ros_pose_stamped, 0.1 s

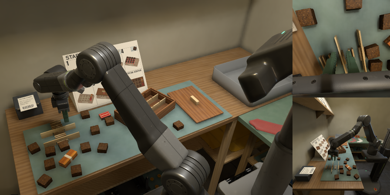R 648 234 936, -1 0 -100, -98 18 1, 22. Base. Camera -312 363 1741, 69 -40 -60, -48 -88 2
pose: {position: {x: 0.6482, y: 0.2339, z: 0.9364}, orientation: {x: 0.640, y: -0.769, z: -0.001, w: 0.003}}
gripper: {position: 0.0219}
base: {forward: 0.0000, left: 0.0000, turn_left: 0.000}

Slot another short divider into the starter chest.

pose: {position: {x: 0.6539, y: 0.2699, z: 0.9322}, orientation: {x: 0.682, y: -0.731, z: 0.002, w: 0.001}}
